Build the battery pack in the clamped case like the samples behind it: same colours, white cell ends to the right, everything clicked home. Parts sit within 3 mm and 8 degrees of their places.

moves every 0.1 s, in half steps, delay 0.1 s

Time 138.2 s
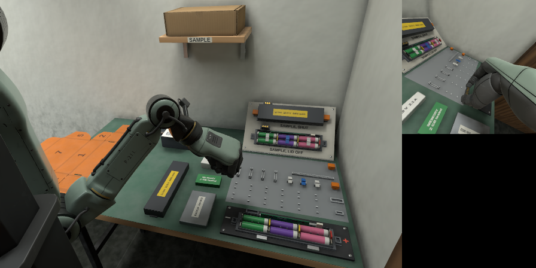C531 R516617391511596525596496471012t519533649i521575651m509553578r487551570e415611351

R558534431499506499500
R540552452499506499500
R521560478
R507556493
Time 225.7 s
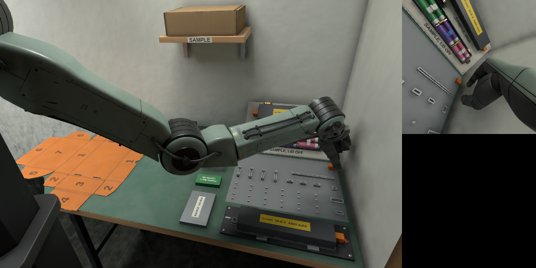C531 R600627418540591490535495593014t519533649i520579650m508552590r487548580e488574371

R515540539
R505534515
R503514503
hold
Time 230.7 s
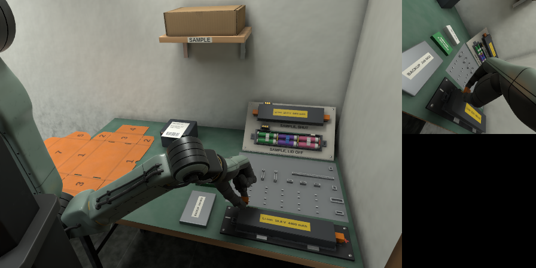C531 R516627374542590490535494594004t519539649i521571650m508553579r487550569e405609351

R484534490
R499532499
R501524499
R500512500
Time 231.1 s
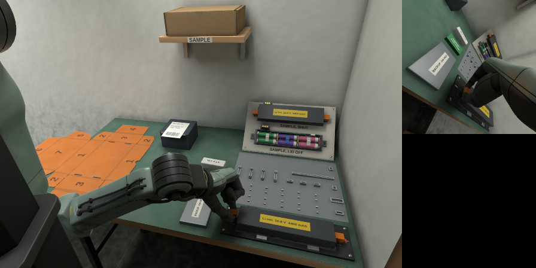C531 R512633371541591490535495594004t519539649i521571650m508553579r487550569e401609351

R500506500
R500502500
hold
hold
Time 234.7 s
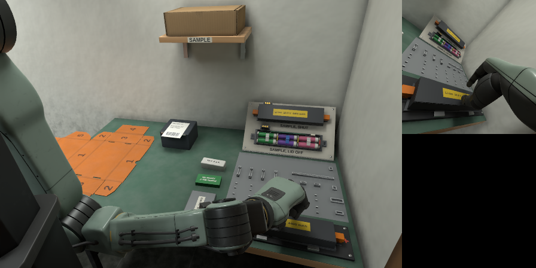C531 R545626361540588524562455564014t519533649i520580650m508552590r487548580e426609347

hold
hold
hold
R500500500t510504500i499508501m500500502
Rt539521495i499526500m498506526r500499512
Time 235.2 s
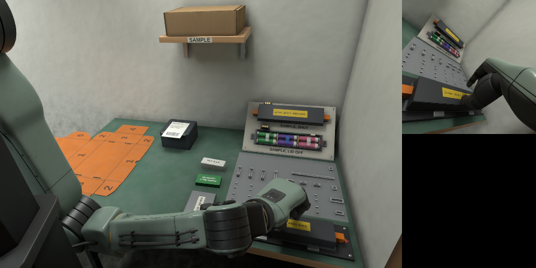C531 R545626361540588524562454564014t519533649i520580650m508552590r487548580e426609347

Rt558543479i502563488m496548558r497517547
Rt551562460i513579469m498611542r493573562
Rt518568448i511560469m499618507r491621524
Rt492552458i509525481m500577478r494606487
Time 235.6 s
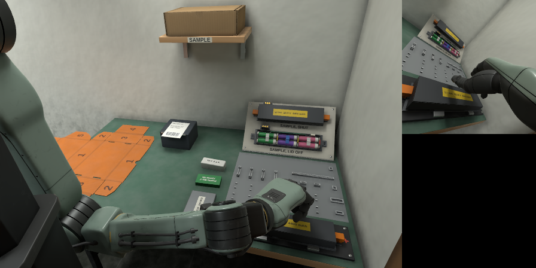C531 R545626361540588524562454564039t585584621i527654632m505630651r481590643e426609347

Rt489526478i504505495
Rt490507496i500493507m500501498r500514488
Rt496489509i492465525m499470517r501486511
Rt490473515i489426532m500407513r503435526
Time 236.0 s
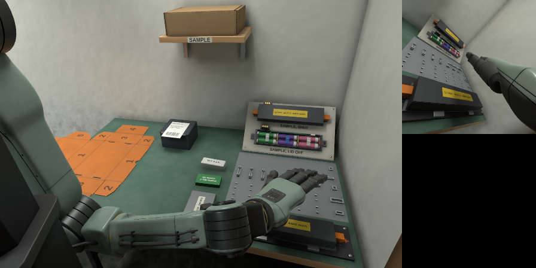C531 R545626361540588524562454564028t573621591i532663625m506675630r478672618e426609347

Rt479457513i492412521m502388474r507389498
Rt464448500i499426503m503416444r508399449
Rt467458493i501459495m503467451
Rt477474492
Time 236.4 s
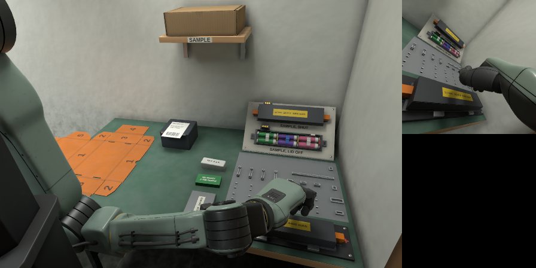C531 R545626361540588524562454564000t544572603i523567652m507555603r486551602e426609347

Rt489490495m500498493
Rt496498497i501497499r500500494
R500506500t498499498i500498499m500500498
R499514501
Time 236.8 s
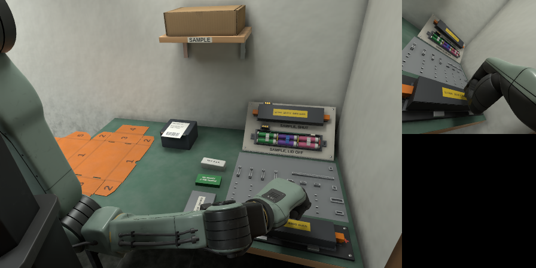C531 R545626361540588524562454564000t529553598i523559649m508552590r487548582e426609347

R497518500
R497520500
R497522500
R499526499
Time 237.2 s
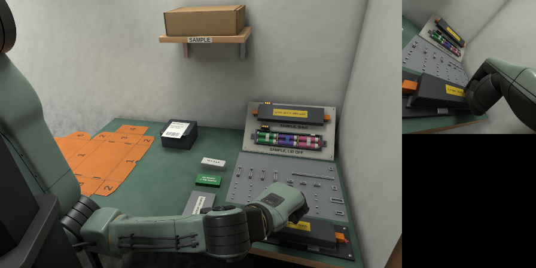C531 R544630361540588524562454564000t527552597i523556648m508552590r487548580e424609347

R499526499
R499534499i500503501
R501536501i500501500
hold
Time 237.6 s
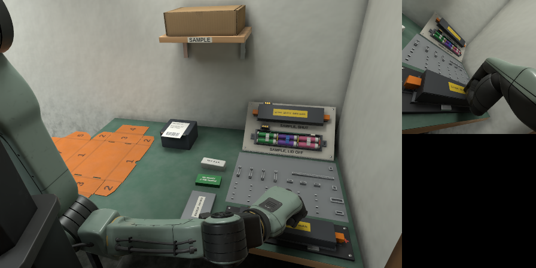C531 R544632360542587525561452564000t527552597i523559649m508552590r487548580e424609347

R503534503497500506500i500499500
hold
hold
R506518503i500497499
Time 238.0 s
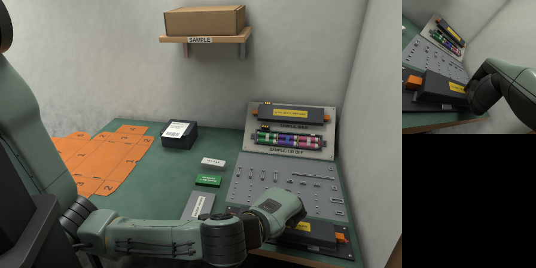C531 R543632360542587525561452563000t527553597i523561650m508552590r487548580e424609347

R504496504i501496499
R485486510i501495498
R451482519
R421484524i499500500
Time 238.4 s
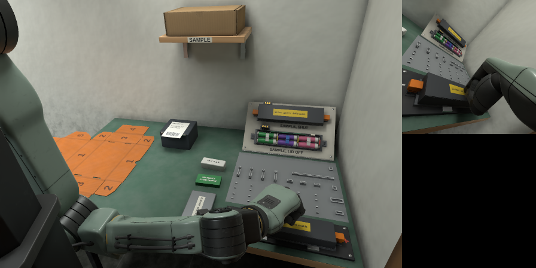C531 R539629362540588524562455564000t527552597i524556648m508553590r487548580e419610349

R406492529i500502501
R409500529i500502501
R419502527
R440506520
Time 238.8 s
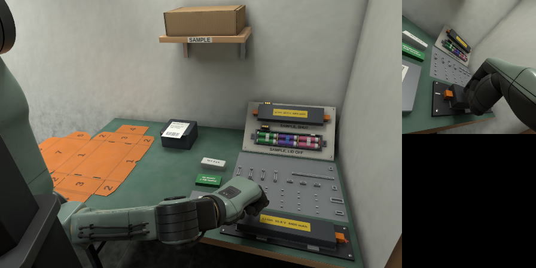C531 R519629368540588523562455564000t527553597i523558649m508553590r487548580e399609354

R463512512
R485510505
R499504501
hold
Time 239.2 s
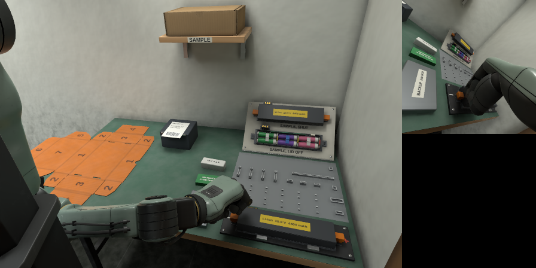C531 R514630370540588524562455564000t527553597i523558649m508553590r487548580e394608356

hold
R499512499
R499524499
R500526500
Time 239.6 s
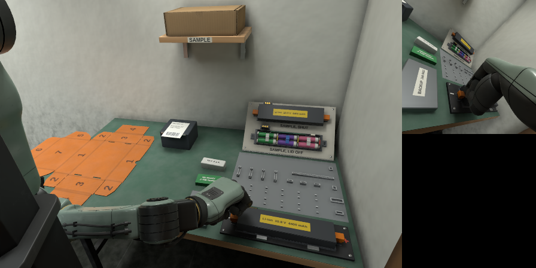C531 R514633370540588524562455564000t527553597i523558649m508553590r487548580e394608356

R500526500
R499528499
R499536499
R501536501
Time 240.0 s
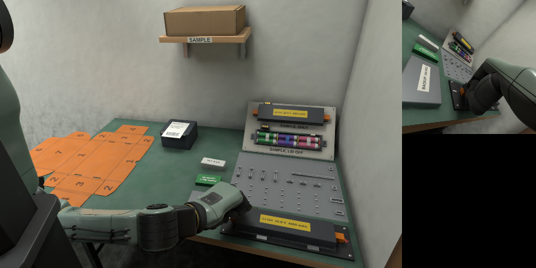C531 R513634369542587525561453564000t527553597i523561650m508553590r487548580e393608356

R503536503i500496499
Ri500495498
Ri501493498
R506530503i501494498
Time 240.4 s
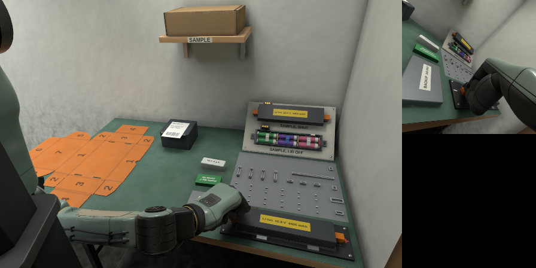C531 R513635369542587526561452563000t527553597i523560650m508553590r487548580e393608356

R506516503
R506500503i501492497
R506484503i501493498
R507472498i501493498
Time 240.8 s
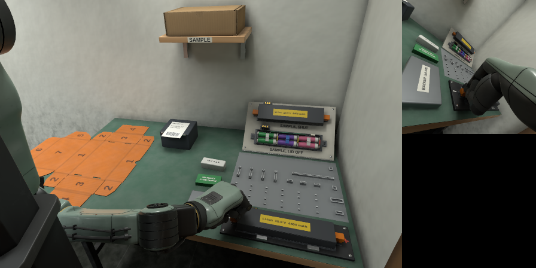C531 R514633370540588524562454564000t527553597i524555648m508553590r487548580e394608356

R534470488i500499500
R567482479i500502501
R597494471
R611498468
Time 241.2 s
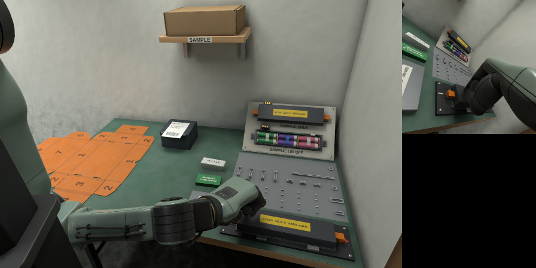C531 R527629366540588524562455564000t527552597i524556649m508553590r487548580e409610352

R611498465
R608498465
R610498466
R611500465
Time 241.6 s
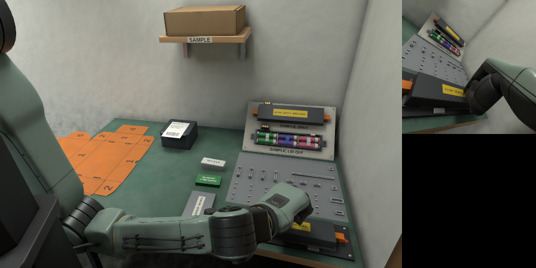C531 R552629358539589525562455564000t527552597i524557649m508553590r487548580e433607344

R607500467
R596500470
R565504479
R534510488
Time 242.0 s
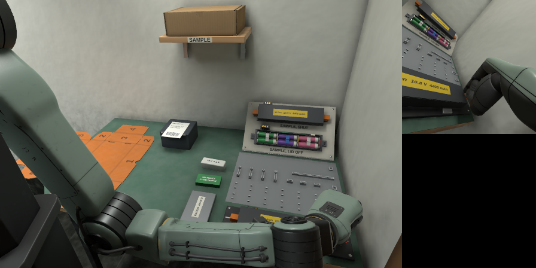C531 R573629352539589525562455564000t527552597i524557649m508553590r487548580e453601339

R513510495
hold
hold
R500500500
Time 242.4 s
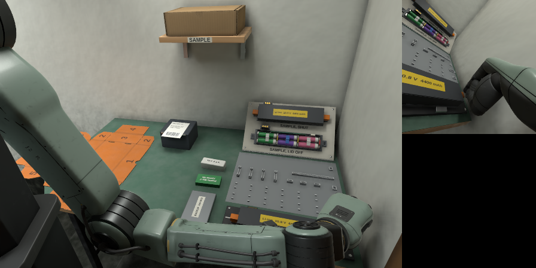C531 R575630351540588524562455564000t527552597i524557649m508553590r487548580e454600338

R500502500
R500512500
R500522500
R500526500
R499526499
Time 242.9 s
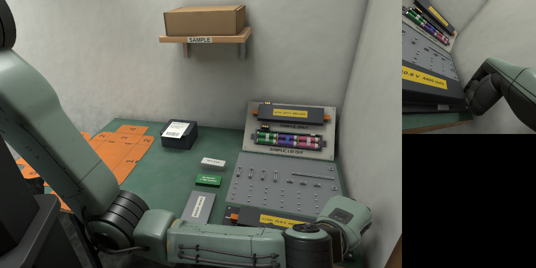C531 R575634351540588524562455564000t527552597i524557649m508553590r487548580e454600338

R496530499i499501500
R497536500
R500536500
Ri500501500
